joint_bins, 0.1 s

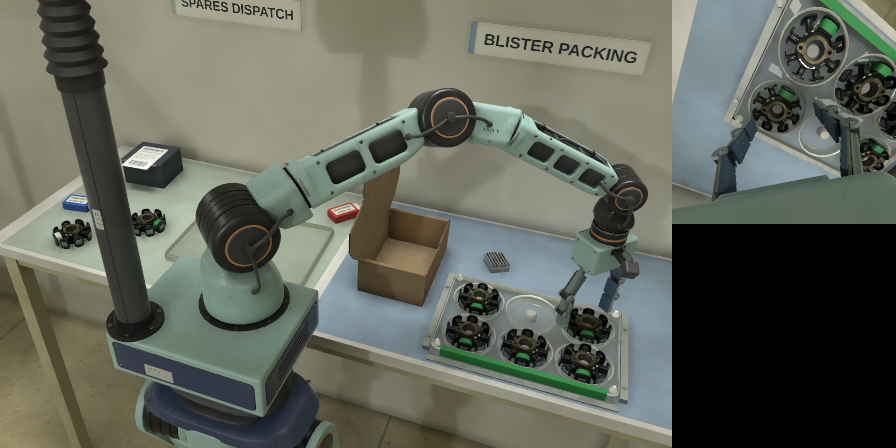R joints 44 65 -29 58 29 63 -117, 387 -550 57, 0 0 -100, -72 69 0, 99. Torso joints 420. Base. Camera -660 -422 897, 77 29 -56, 36 -93 1

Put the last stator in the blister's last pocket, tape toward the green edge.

120 116 126 145 125 124 129 196 128 128 128 128
